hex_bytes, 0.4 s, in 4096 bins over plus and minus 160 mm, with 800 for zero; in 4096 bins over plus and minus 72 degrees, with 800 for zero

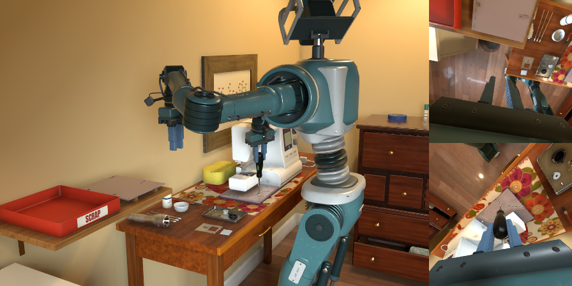R 175 431 1703, 2 97 26, -87 15 -47, 25. L -120 284 1293, 0 100 0, 51 0 86, 23. Base. Camera 1382, 0 21 98, 100 2 0

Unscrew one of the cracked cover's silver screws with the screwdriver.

7FF8038257FF7FDB55FF5800800800800800800C9C800800800
